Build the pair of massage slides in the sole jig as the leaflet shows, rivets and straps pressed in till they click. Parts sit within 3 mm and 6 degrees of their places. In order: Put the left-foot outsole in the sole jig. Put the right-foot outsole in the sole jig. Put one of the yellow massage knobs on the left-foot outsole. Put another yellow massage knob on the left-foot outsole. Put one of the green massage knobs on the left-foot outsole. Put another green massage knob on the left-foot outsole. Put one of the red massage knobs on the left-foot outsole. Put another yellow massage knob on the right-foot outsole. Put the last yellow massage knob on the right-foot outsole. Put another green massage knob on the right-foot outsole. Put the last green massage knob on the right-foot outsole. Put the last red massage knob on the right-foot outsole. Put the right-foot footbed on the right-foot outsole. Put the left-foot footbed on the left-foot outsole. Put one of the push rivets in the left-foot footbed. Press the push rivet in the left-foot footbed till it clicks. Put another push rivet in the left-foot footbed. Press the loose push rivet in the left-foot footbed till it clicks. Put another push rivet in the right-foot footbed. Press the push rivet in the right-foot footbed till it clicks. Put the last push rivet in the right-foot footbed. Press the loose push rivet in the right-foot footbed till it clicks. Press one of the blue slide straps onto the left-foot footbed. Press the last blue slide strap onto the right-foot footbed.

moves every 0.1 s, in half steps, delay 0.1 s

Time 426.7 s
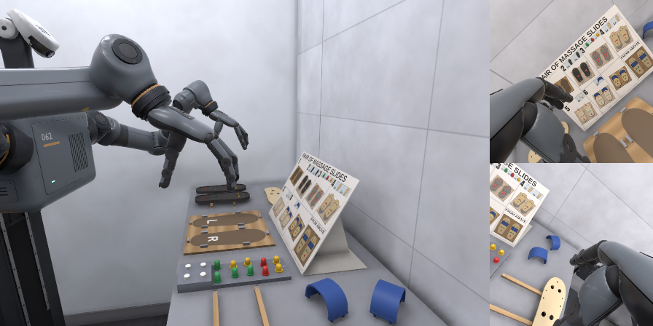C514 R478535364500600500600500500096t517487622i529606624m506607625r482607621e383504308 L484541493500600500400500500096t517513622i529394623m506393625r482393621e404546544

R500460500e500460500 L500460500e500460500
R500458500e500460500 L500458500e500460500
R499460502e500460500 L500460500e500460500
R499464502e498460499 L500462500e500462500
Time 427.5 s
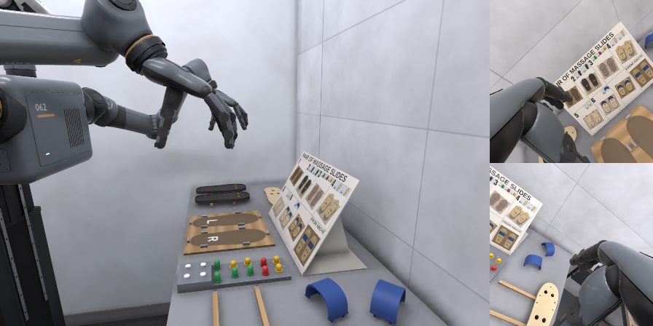C514 R478518364500600500600500500096t517487622i529606623m506607625r482607621e383486308 L484525493500600500400500500096t517513622i529394623m506393625r482393621e404528544

R500460500e500460500 L500460500e500460500
R500462500e500460500 L500462500e498462499
R500460500e500458500 L500460500e498460499
R500456500e500456500 L498456499e499456502
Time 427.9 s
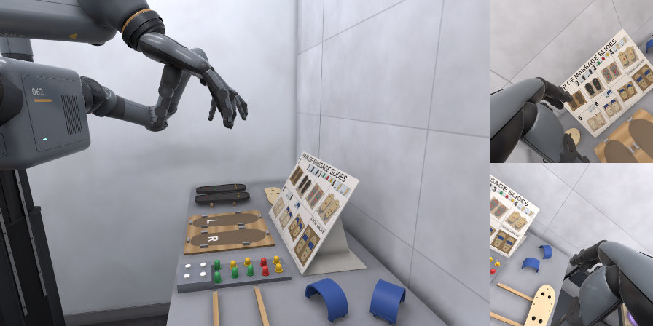C514 R478508364499600500600501500096t517487622i529606623m506607625r482607621e383478308 L484515493500600500400500500096t517513622i529394623m506393625r482393621e404519544

R500458500e500458500 L498460499e499458502
R500462500e500460500 L500462500e498462499
R500468500e498458499 L500468500e496464500
R500478500e498466499 L500476500e495470502
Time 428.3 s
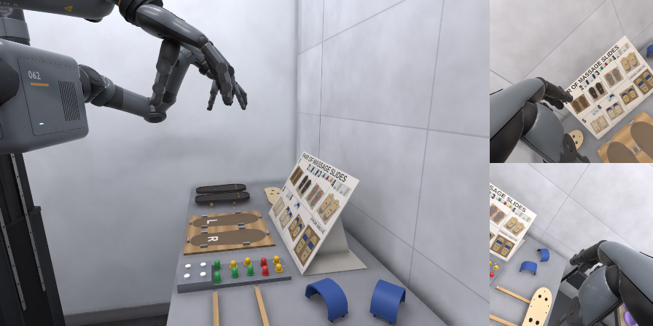C514 R478499364500600500600500500096t517487622i529606623m506607625r482607621e383468308 L484506493501600500400501500096t517513622i529394623m506393625r482393621e404510544

R500486500e498482499 L500486500
hold
R500498500
hold
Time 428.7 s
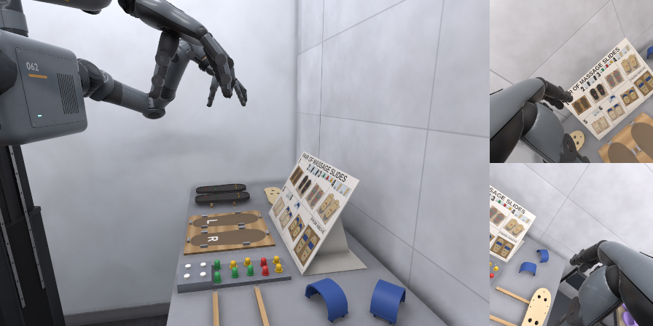C514 R478497364500600500600500500096t517487622i529606623m506607625r482607621e383464308 L484504492500600500400500500096t517513622i529394623m506393625r482393621e403506544

hold
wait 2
Lr500505501
Lr502527499
Lr505559479
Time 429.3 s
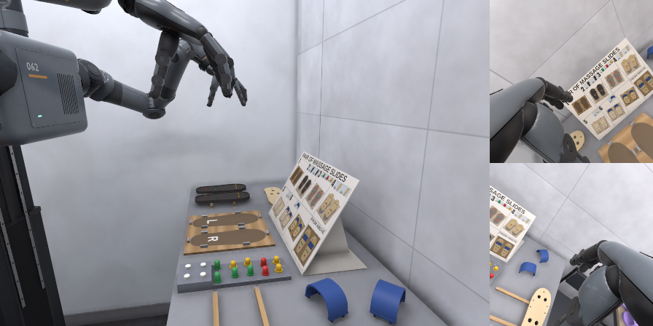C514 R478497364500600500600500500096t517487622i529606623m506607625r482607621e383464308 L484504492500600500400500500096t517513622i529394623m506393625r482394621e404506544

Lr504560453
Lr502537449
hold
Lr500501487
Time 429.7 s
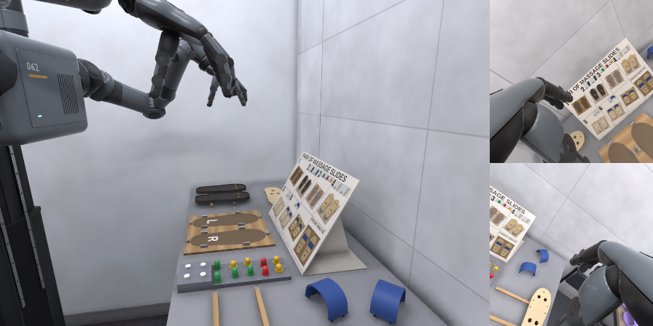C514 R478497364500600500600500500096t517487622i529606623m506607625r482607621e383464308 L484504492500600500400500500096t517513622i529394623m506393625r487460574e404506544

Lr500500496
Lr500500498
L504498502501502498500
L512496503503502493500
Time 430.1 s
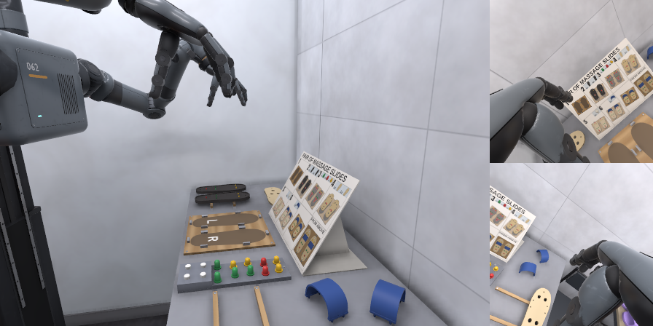C514 R478497364500600500600500500096t517487622i529606623m506607625r482607621e383464308 L484504492500600500400500500096t517513622i529394623m506393625r487460567e404506544

L524494506507504488500
L534490508512508481500
L544486510517512477500
L552480511523514471500
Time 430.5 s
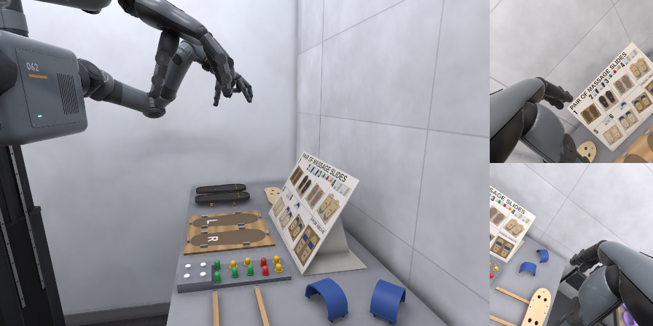C514 R478497364500600500600500500096t517487622i529606623m506607625r482607621e383464308 L489502494509599505401509504096t517513622i529394623m506393625r487460567e404505544

L558474512529516467500
L560470513536520461500
L562462512544524458500
L564456508556528457500
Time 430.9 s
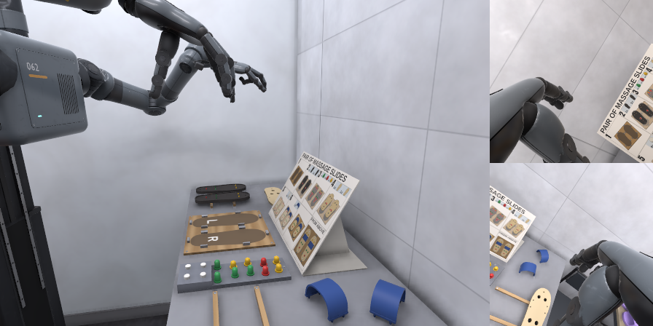C514 R478497364500600500600500500096t517487622i529606623m506607625r482607621e383464308 L503496497535591523407531521096t517513622i529394623m506393625r487460567e405503545

L560452502566532454500
L554450491575534452500
L547452477586538452500
L536458461596540454500
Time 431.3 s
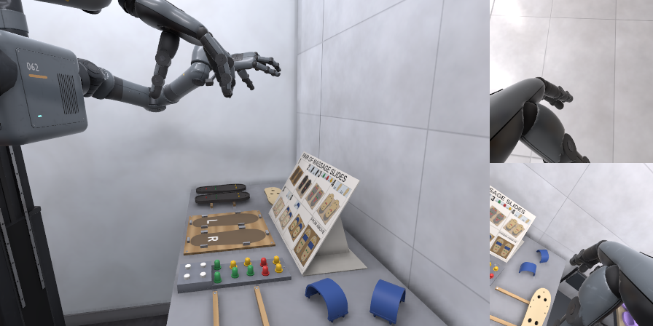C514 R478497364500600500600500500096t517487622i529606623m506607625r482607621e383464308 L517485498569555547429540558096t517513622i529394623m506393625r487460567e405499546

L524470445602542455500
L509490428606546456500e497480507
L494514417609550460500e493476510
L483544412610552467500e494480508
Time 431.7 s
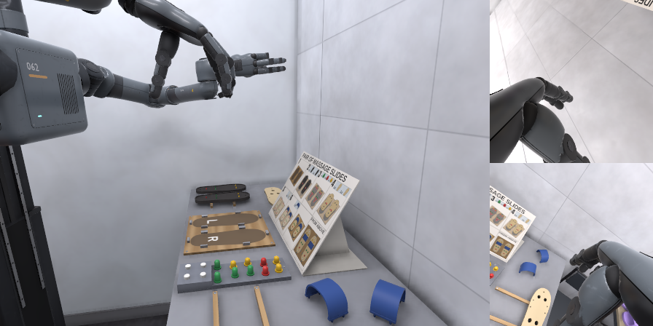C514 R478497364500600500600500500096t517487622i529606623m506607625r482607621e383464308 L523476483593483532466492594096t517513622i529394623m506393625r487460567e405495547

L471576416611554474500e494478508
L462610431611556480500
L454640454612556487500e492482508
L449666487611554496500e492480508
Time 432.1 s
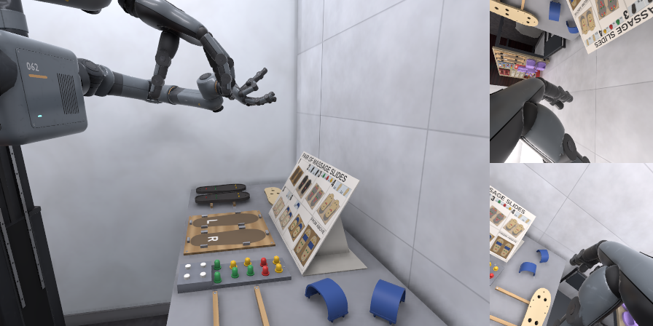C514 R478497364500600500600500500096t517487622i529606623m506607625r482607621e383464308 L516494464587463468492425565096t517513622i529394623m506393625r487460567e404491549

L446684525611552504500e495476507
L441688562608550512500e492478508
L438680598605546519500e493482506
L434662628601542524500e493480506
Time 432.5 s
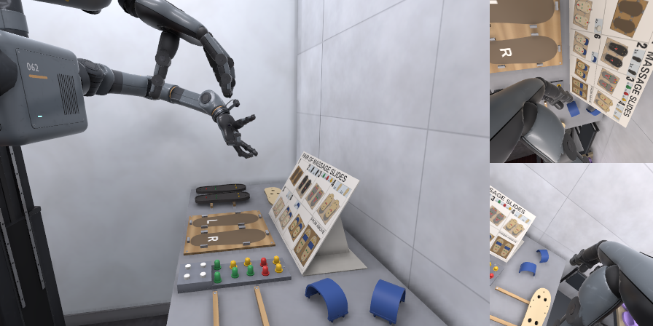C514 R478497364500600500600500500096t517487622i529606623m506607625r482607621e383464308 L503536471565512425505401489096t517513622i529394623m506393625r487460567e402487550

L433640650595536528500e497480503
L433614665589528532500e497482503
L433586671583524534500e494486504
L435560666574518534500
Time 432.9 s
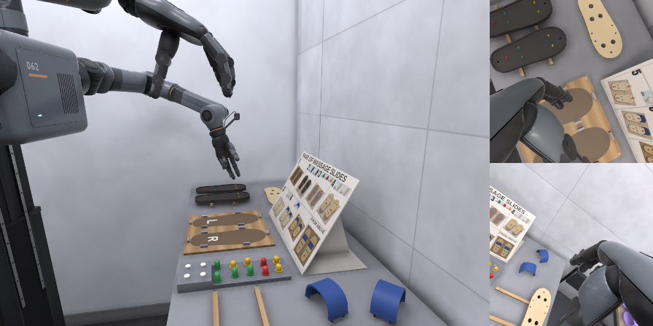C514 R478497364499600500600501500096t517487622i529606623m506607625r482607621e383463308 L488567505538571441510433426096t517513622i529394623m506393625r487460567e400483552

L440536655566512533500
L443516641558508532500
L450504622551506528500
L456496601542504525500
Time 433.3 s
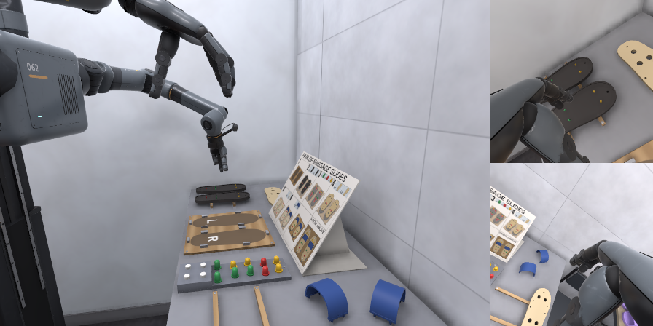C514 R478497364500600500600500500096t517487622i529606623m506607625r482607621e383464308 L474575540514597479512477403096t517513622i529394623m506393625r487460567e399480553

L466492579533502521500
L475492557526500516500
L485494535516500509500
L492496514507500503500
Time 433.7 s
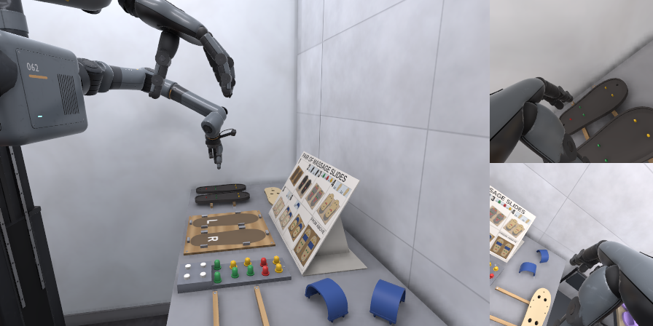C514 R478497364500600500600500500096t517487622i529606623m506607625r482607621e383464308 L467573556500600501512501401096t517513622i529394623m506393625r487460567e398479553

hold
hold
L500500500
hold
L500512500
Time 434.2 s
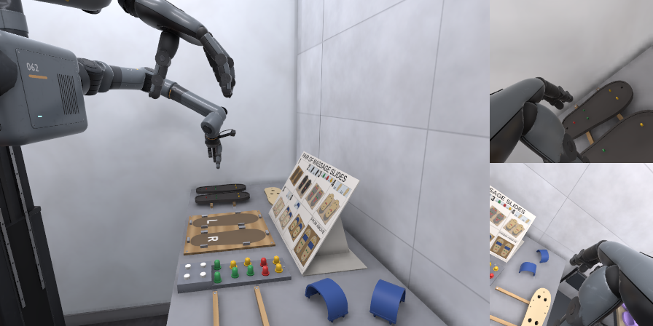C514 R478497364500600500600500500096t517487622i529606623m506607625r482607621e383464308 L466573557500600503512503401096t517513622i529394623m506393625r487460567e398478553

L500534500
L500562500
L500586500
L500598500
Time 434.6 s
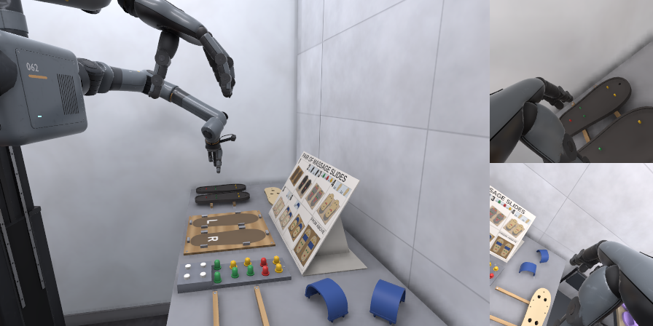C514 R478497364500600500600500500096t517487622i529606623m506607625r482607621e383464308 L467580558500600503512503401096t517513622i529394623m506393625r487460567e400482552

L499598502
L498582499
L498560499
L498536499
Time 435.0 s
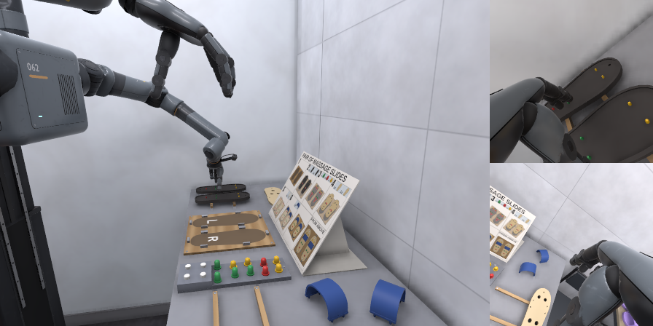C514 R478497364500600500600500500096t517487622i529606623m506607625r482607621e383464308 L467601558499600503512503401096t517513622i529394623m506393625r487460567e406495547

hold
L500502500502500501500
hold
hold
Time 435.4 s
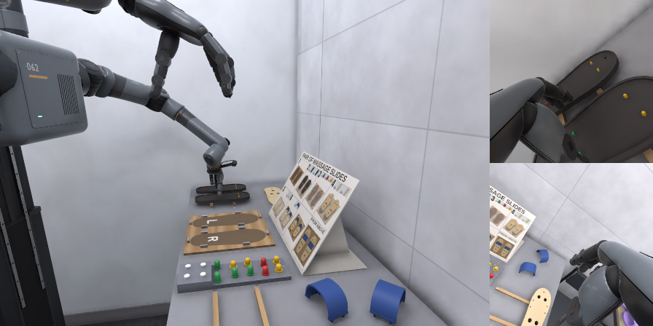C514 R478497364500600500600500500096t517487622i529606623m506607625r482607621e383464308 L467606557500600503512503401096t517513622i529394623m506393625r487460567e407498545

L500512500
L501524498
L499530497
L501528498
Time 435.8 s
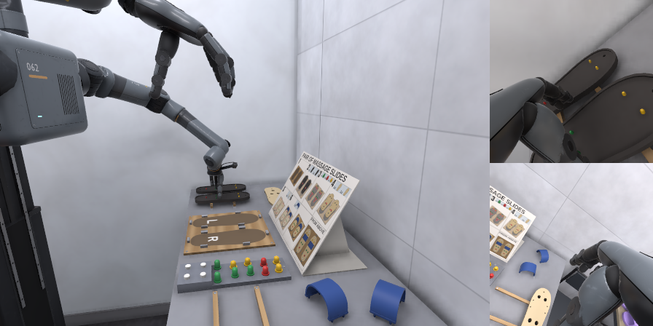C514 R478497364500600500600500500096t517487622i529606623m506607625r482607621e383464308 L467608557499600504512504401096t517513622i529394623m506393625r487460567e408500544

L501524498
L500520500
L498512499
hold
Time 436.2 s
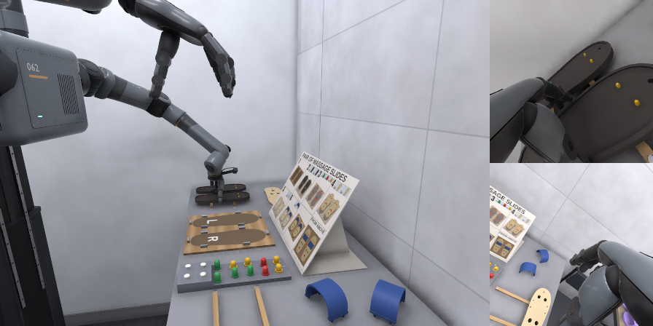C514 R478497364500600500600500500096t517487622i529606623m506607625r482607621e383464308 L467614557499600504512504401096t517513622i529394623m506393625r487460567e409504541

hold
hold
Lt500495501i499505501m500506500
Lt500489502i499511501m500511500
Lt500487502i499511501m500512500
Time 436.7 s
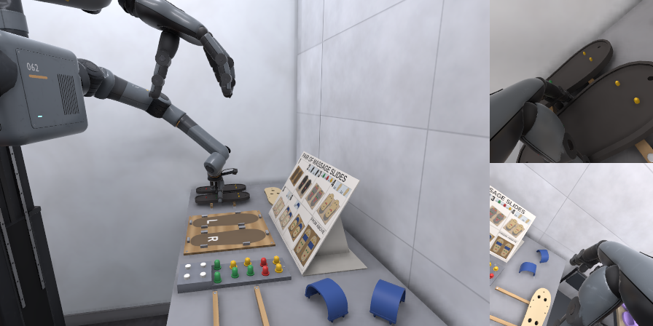C514 R478497364500600500600500500096t517487622i529606623m506607625r482607621e383464308 L467614557499600504512504401096t517512622i529397624m506396625r487460567e409504541

Lt500498501i500500501m500512500
Lt500493503i500503501m500499500r500500499
Lt501489505i500506502m500501501r500500497
Lt500484504i499510501m500502500
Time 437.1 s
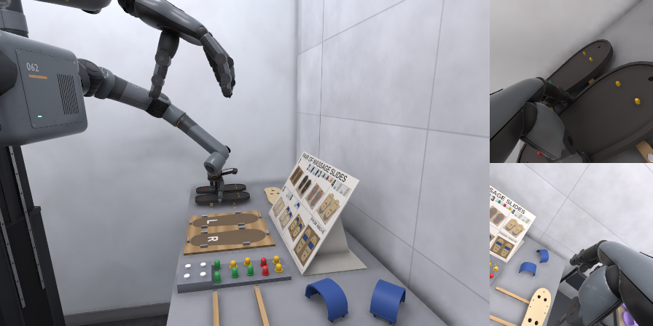C514 R478497364500600500600500500096t517487622i529606623m506607625r482607621e383464308 L467614557499600504512504401096t517512622i529398625m506401625r487460566e409504541

Li499508501m500505500r500500497
Lr500500497
Lt501487503r500500497
hold
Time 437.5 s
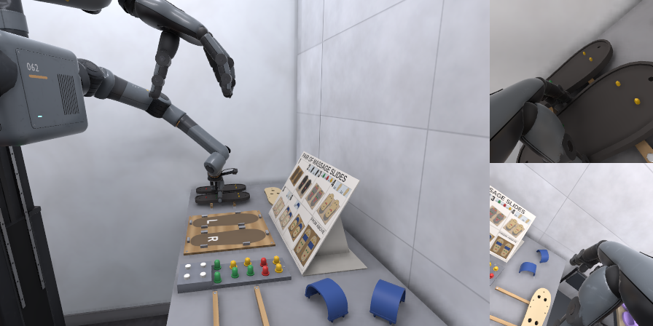C514 R478497364500600500600500500096t517487622i529606623m506607625r482607621e383464308 L467614557499600504512504401093t516509623i529399624m506401624r487460562e409504541

Lr500500497
hold
L501490498
L501470494m500505501r500499498
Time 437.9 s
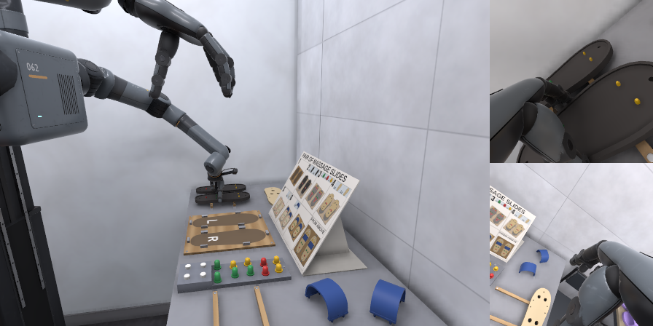C514 R478497364500600500600500500096t517487622i529606623m506607625r482607621e383464308 L467614557499600504512504401093t516509623i529399624m506401624r487460560e409504541

L505458474
L508460440
L511472413t501488503r500499499
L512486401
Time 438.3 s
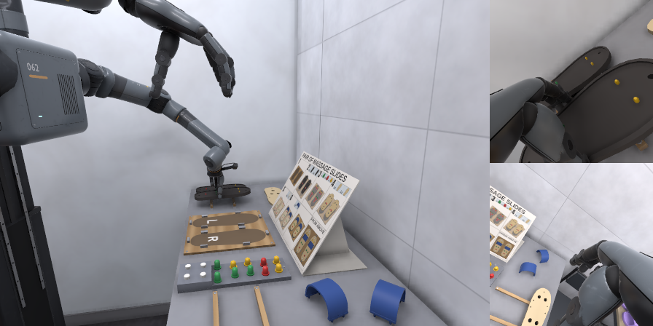C514 R478497365500600500600500500096t517487622i529606623m506607625r482607621e383464308 L467607551499600504512504401093t516509623i529399624m506401625r487459558e409500543

L515494395
L517498396
L514500397
L512500396500498500500
